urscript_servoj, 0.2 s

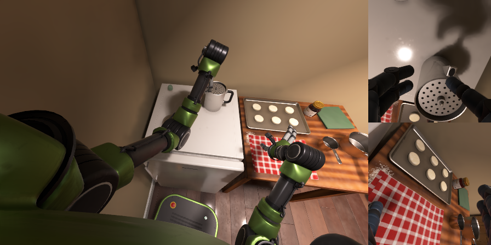R joints 12 -4 133 16 -106 25, 541 -291 968, 84 -19 -51, 36 -52 78, 126, tips 0 -75 146, 12 74 147, -12 74 147. L joints -15 42 90 -22 -97 -154, 691 100 1050, 0 -1 -100, 94 35 0, 44, tips 0 31 145, 12 -30 146, -12 -30 147. Torso joints 584. Base. Camera 101 22 1577, 52 18 -83, 32 -95 0
servoj([0.2146, -0.0619, 2.3210, 0.2871, -1.8564, 0.4327]) # right
rq_move(0) # right
set_thumb([0.000, -0.075, 0.146]) # right
set_index([0.012, 0.074, 0.147]) # right
set_middle([-0.012, 0.074, 0.147]) # right
servoj([-0.2603, 0.7359, 1.5700, -0.3829, -1.6908, -2.6864]) # left
rq_move(167) # left
set_thumb([0.000, 0.031, 0.145]) # left
set_index([0.012, -0.030, 0.146]) # left
set_middle([-0.012, -0.030, 0.147]) # left
set_torso([0.584])
set_base([0.000, 0.000, 0.0000])

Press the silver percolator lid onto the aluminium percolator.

servoj([0.2140, -0.0615, 2.3202, 0.2862, -1.8560, 0.4333]) # right
servoj([-0.2052, 0.6125, 1.7832, -0.3955, -1.7871, -2.7240]) # left
rq_move(166) # left
set_base([0.000, 0.000, -0.0002])
